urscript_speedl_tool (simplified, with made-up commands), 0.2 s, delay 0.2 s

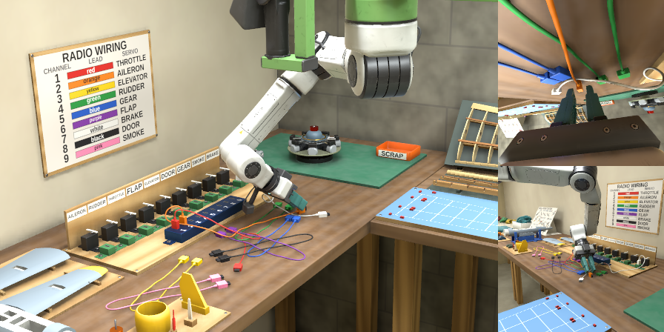R 105 724 1902, 59 66 47, -62 0 78, 22. Base. Camera 756, -1 31 95, 100 3 0

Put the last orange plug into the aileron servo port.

speedl(in_tool([0.003, 0.000, 0.002, -0.02, -0.02, 0.00]), a=5)
rq_move(255)
set_base([0.000, 0.000, 0.00])
